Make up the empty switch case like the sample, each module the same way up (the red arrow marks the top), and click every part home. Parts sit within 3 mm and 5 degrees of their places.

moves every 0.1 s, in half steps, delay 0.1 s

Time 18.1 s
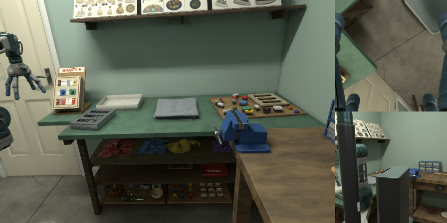C522 R301569533500600500401500487161t500407658i593500658m500593658r407500658e304512464

hold
R500494500
R500482500e500482500
R500466500e502464501
R500452500e500456500
R500444500e498456496
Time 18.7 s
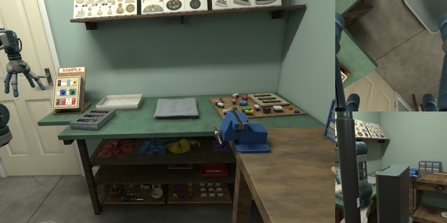C522 R302562533500600500401500487161t500407658i593500658m500593658r407500658e304506463

R500446500e498456496
R500450500e498456499
R500454500e499456502
R498464499e503456506
R500480500e503472506
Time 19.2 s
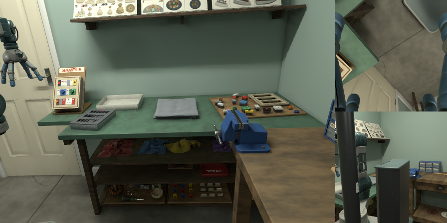C522 R301549533500600500401500487161t500407658i593500658m500593658r407500658e303494463

R502494501
hold
hold
hold
hold
B500500497
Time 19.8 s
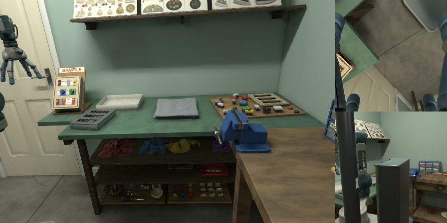C522 R302549533500600500401500487161t500407658i593500658m500593658r407500658e304493464

B500500491
B500500484
B500500478
B500500473
B500500468
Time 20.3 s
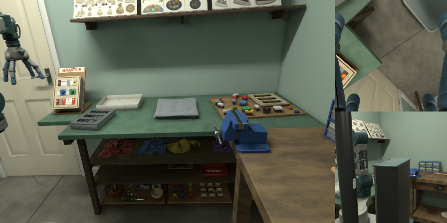C522 R307549531500600500400500492161t500407658i593500658m500593658r407500658e305493462

B500500463
R501500498 B500500458
B500500453
B500500448
B500500443
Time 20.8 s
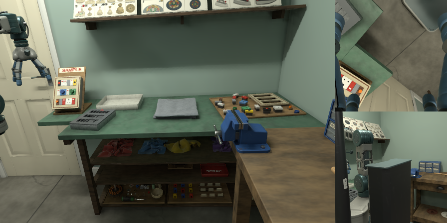C522 R325549522500600500401500510161t500407658i593500658m500593658r407500658e311493454

B500500439
B500500436
B500500432
B500500429
B500500426
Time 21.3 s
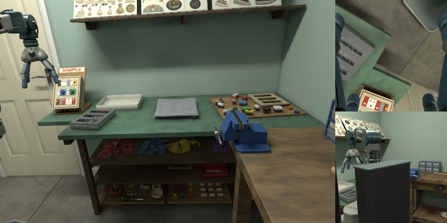C522 R347549504500600500406500535161t500407658i593500658m500593658r407500658e316493443

R501500498 B500500423
B500500421
B500500419
B500500418
B500500417
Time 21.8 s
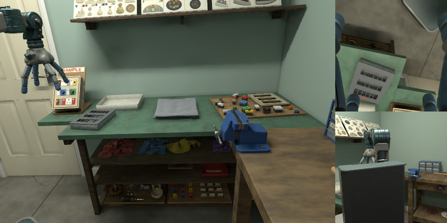C522 R365549480500600500420500560161t500407658i593500658m500593658r407500658e318493431

B500500416
B500500416
B500500417
B500500417
B500500418
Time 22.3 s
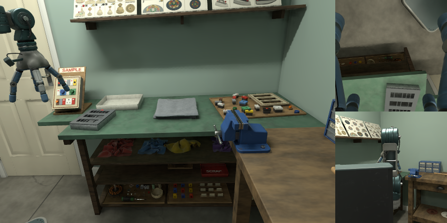C522 R377549443500600500446500584161t500407658i593500658m500593658r407500658e315493412

B500500420
B500500422
B500500424
B500500427
B500500431
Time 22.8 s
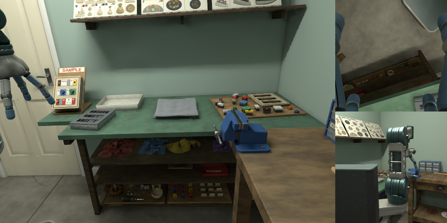C522 R376549410500600500473500596161t500407658i593500658m500593658r407500658e308493398

R502498501 B500500434
B500500438
B500500442
B500500446
B500500451
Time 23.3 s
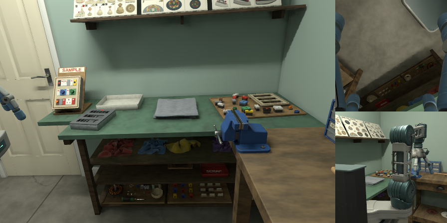C522 R369549385500600500496500600161t500407658i593500658m500593658r407500658e300493390

B500500456
B500500461
R499500502 B500500466
B500500471
B500500477
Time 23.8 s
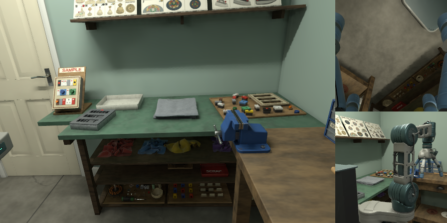C522 R362549372500600500510500600161t500407658i593500658m500593658r407500658e295493386

R502500501 B500500483
B500500489
R502498501 B500500495
hold
hold
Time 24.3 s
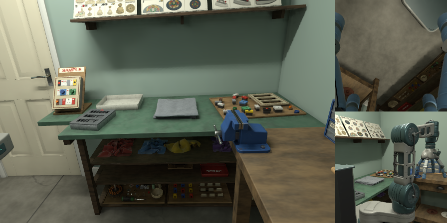C522 R359549368500600500515500599161t500407658i593500658m500593658r407500658e292493385

hold
R500500500 B502500500
B508500500
B515500500
B522500500
B530500499
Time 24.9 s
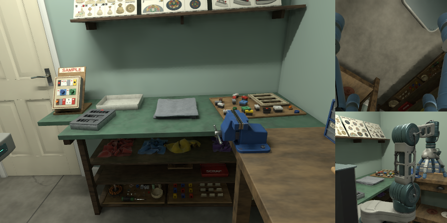C522 R364549367500600500515500599161t500407658i593500658m500593658r407500658e298493384

B537500499
B543500499
B548500499
B554500499
B558500499
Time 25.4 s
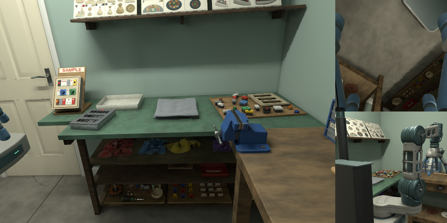C522 R384549364500600500515500599161t500407658i593500658m500593658r407500658e317493381

B562500499
B565500499
B568500499
B569500498
B569500498
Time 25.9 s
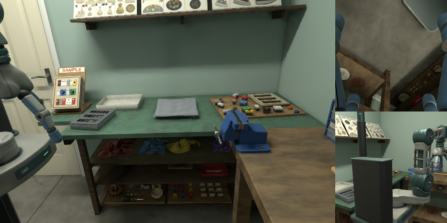C522 R422549357500600500515500599161t500407658i593500658m500593658r407500658e359493374

B569500499
B568500499
B566500499
B564500499
B560500499
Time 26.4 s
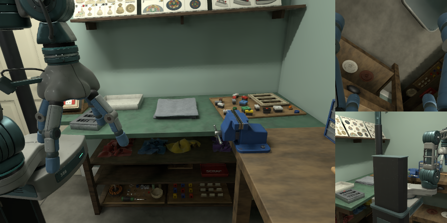C522 R456549352500600500516500599161t500407658i593500658m500593658r407500658e389493370

B556500499
B551500499
B545500499
B539500499
B533500499
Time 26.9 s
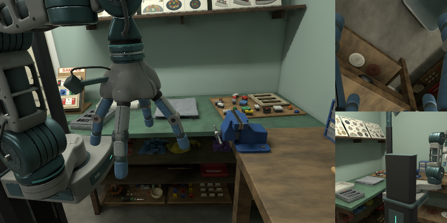C522 R488549346500600500516500599161t500407658i593500658m500593658r407500658e423493364

B526500499
B519500500
B511500500
hold
hold
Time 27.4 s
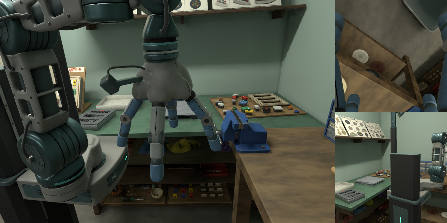C522 R499549344500600500516500599161t500407658i593500658m500593658r407500658e432493362

hold
hold
hold
hold
hold
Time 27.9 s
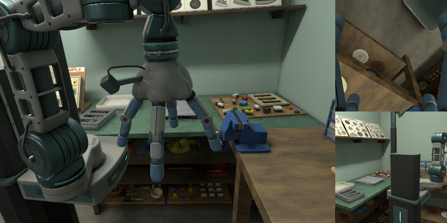C522 R498549344500600500516500599161t500407658i593500658m500593658r407500658e432493362

B503500506
B508500515
B512500525
B517501535
R501500503 B521501544
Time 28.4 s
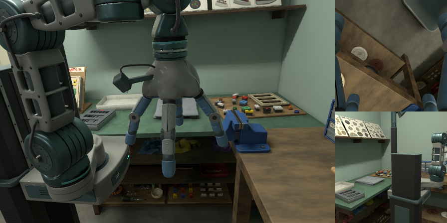C522 R506549348500600500511500599161t500407658i593500658m500593658r407500658e440493364

B525501550
B529501556
B532502564
B534502570
B536503573
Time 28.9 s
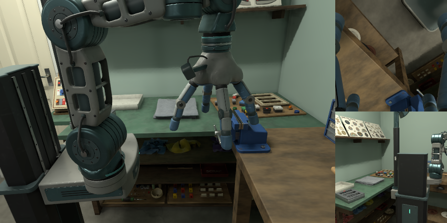C522 R529549367500600500492500600161t500407658i593500658m500593658r407500658e460493369

B538503575
B539503576
B538503576
B538503577
R499498502 B537503574
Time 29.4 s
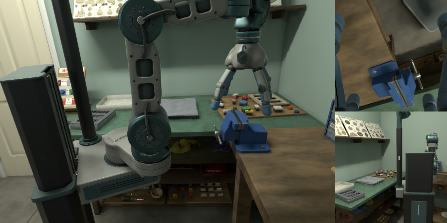C522 R558549408500600500460500592161t500407658i593500658m500593658r407500658e495493389

B536503570
B533502566
B530502560
B527502554
B524502547
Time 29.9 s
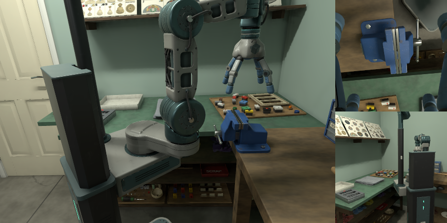C522 R571549444500600500439500579161t500407658i593500658m500593658r407500658e512493407

B520501538
R499500497 B515501529
B510501521
R499500497 B506501513
R499500497
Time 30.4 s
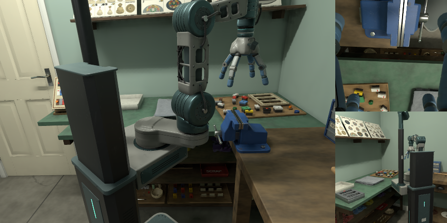C522 R574549465500600500428500570161t500407658i593500658m500593658r407500658e521493421

hold
hold
hold
B500500500
B503500505
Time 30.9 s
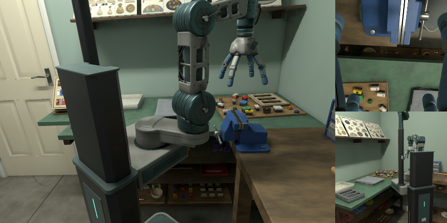C522 R574549466500600500428500570161t500407658i593500658m500593658r407500658e521493421

B509500516
B516500529
B523501538
R501500503 B528501547
B533501554
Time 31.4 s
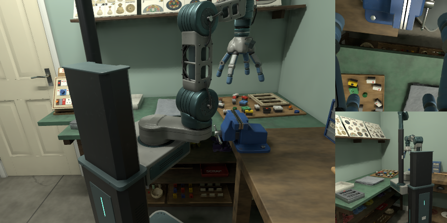C522 R575549479500600500422500563161t500407658i593500658m500593658r407500658e526493431

R499500502 B537502562
B540502569
B541503572
B542503573
B542503572
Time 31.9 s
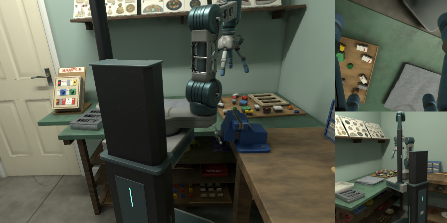C522 R571549521500600500409500542161t500407658i593500658m500593658r407500658e536493461

B540502568
B536502564
B532502558
B528502550
B522501538
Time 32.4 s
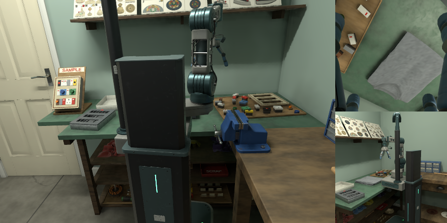C522 R554549563500600500401500515161t500407658i593500658m500593658r407500658e537493498

B515501526
B509501515
R502500497
hold
hold
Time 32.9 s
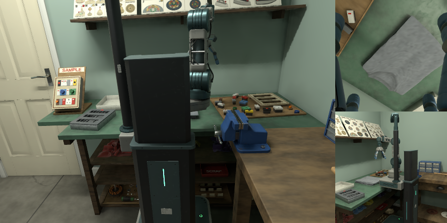C522 R549549573500600500400500508161t500407658i593500658m500593658r407500658e536493505

hold
R499500502
hold
hold
hold
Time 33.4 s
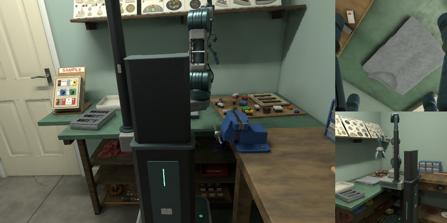C522 R549549573500600500400500508161t500407658i593500658m500593658r407500658e536493505

hold
B500500500
Ri504500498r496500498
Ri513500493r487500493
Ri519500490r481500490
Ri520500488r480500488
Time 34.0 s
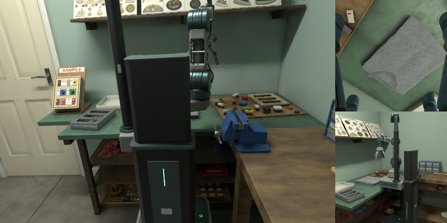C522 R549549573500600500400500508161t500407658i597500655m500593658r403500655e536493505

Ri516500490r484500490
Ri513500490r487500490
Ri509500493r491500493
hold
Rt500503500m500497500
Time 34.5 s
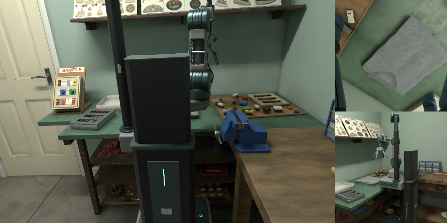C522 R549549573500600500400500508161t500407658i623500639m500593658r377500639e536493505

R504504509500504500500t500512500m500488500e482500503
R509510512500510500500t500512500e458502505
R508514510498514499500t500511499m500489499e461502507
R509510508498514499500t500511499m500490499e481500512
R526528522500530500500t500512500m500489500
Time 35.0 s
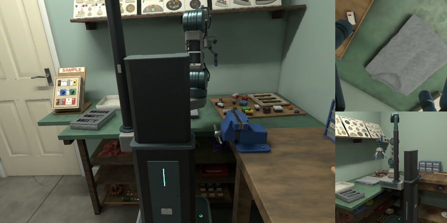C522 R550552575500600499401500514142t500420658i624500638m500581658r376500638e531493506

R544558544498552499500t500513500m500488500
R554576562498566499500t500513500m500488500
R561584566498572499500t500512500m500488500
R564586565499576502500t500512500m500488500
R563588567499576502500t500512500m500488500
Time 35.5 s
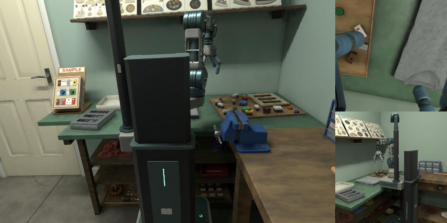C522 R562567587498600498419500558105t500440657i624500638m500564657r376500638e534493523

R563588567500576500500t500512500m500488500
R565588568500576500500t500512500m500488500
R565588568502576501500t500512500m500488500
R565588568502576501500t500505500m500488500
R560586563503574499500t500504500m500495500
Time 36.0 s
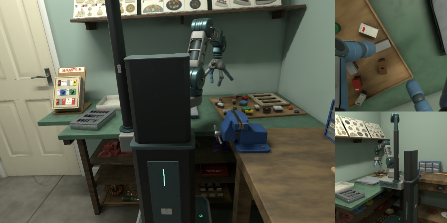C522 R581593607494600498485501599065t500461657i624500638m500544658r376500638e550506552

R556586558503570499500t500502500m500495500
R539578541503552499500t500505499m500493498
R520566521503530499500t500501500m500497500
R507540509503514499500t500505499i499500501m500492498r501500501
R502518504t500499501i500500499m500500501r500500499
